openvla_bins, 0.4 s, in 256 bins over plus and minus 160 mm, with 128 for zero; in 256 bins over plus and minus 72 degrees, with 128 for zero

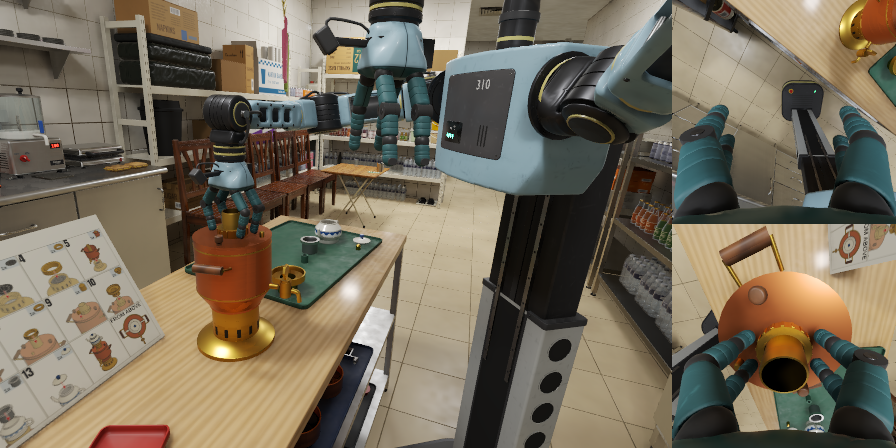R -211 4 754, -4 95 31, -86 -19 47, 60, tips 18 -38 131, 19 39 131, -19 38 131, -19 -39 131. L 60 -95 454, -4 95 31, -24 -31 92, 112, tips 19 66 131, 19 -66 131, -19 -66 131, -19 66 131. Base. Camera 510, 5 -95 -31

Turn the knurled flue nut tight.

128 128 128 128 128 128 92 128 138 128 128 118 128 128 119 128 128 138 128 128 128 128 128 128 128 255 128 128 128 128 128 128 128 128 128 128 128 128 128 128 128
